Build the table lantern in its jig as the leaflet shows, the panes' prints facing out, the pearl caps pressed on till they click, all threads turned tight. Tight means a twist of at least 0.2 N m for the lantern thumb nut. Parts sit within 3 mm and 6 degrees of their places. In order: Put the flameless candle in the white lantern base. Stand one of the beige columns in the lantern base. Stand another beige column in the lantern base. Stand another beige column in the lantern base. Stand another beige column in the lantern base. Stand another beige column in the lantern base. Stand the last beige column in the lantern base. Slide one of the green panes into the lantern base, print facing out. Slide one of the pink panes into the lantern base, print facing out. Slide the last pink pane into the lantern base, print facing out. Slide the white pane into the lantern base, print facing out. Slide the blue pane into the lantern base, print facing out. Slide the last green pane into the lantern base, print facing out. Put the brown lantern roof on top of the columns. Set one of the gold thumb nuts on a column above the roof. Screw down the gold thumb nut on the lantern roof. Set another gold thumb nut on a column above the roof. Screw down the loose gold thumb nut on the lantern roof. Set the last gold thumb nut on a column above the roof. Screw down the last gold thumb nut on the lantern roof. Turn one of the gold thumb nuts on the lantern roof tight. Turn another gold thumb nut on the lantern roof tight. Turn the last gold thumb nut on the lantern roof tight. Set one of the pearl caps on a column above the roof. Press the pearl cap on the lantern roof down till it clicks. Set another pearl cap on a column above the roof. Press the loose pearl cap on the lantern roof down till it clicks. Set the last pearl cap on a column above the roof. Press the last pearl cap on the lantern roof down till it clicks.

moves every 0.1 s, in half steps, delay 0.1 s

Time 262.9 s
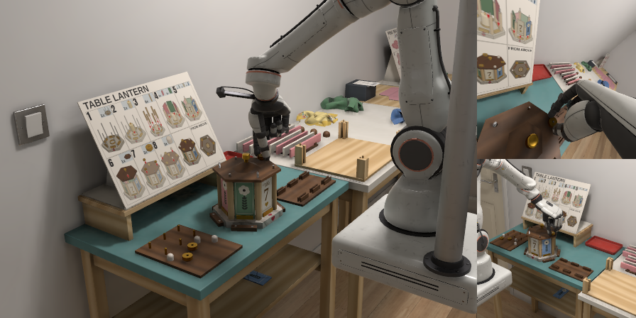C521 R513636628500600499512500599000t508553677i534582678m509563599r486558589l470557580e588516549

Rt512506497i493494497
Rt512508497i493493497
Rt512509497i494491497
Rt511511497
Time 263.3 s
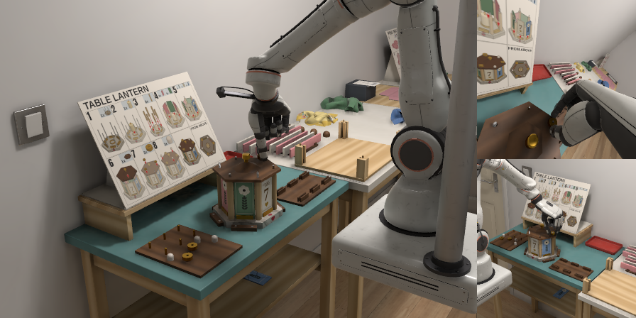C521 R513636628500600499512500599006t516548677i525587678m509563599r486558589l470557580e588516549

Rt505500500i497501500
Rt503497500i499504500
Rt502496499i500505499
Rt498497499i503503499
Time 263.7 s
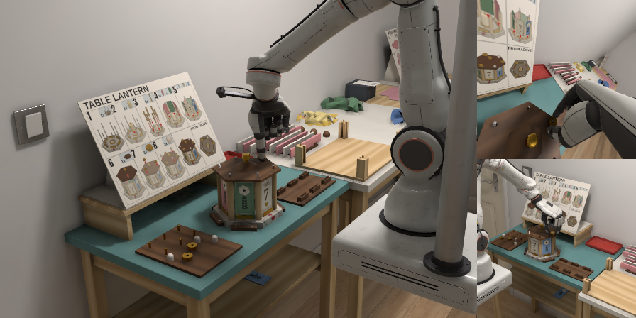C521 R513636628500600499512501599011t521544677i522590678m509563599r486558589l470557580e588516549

Rt491500500i509500500
Rt485505500i514495500
Rt485509500i514492500
Rt492509500i508492500
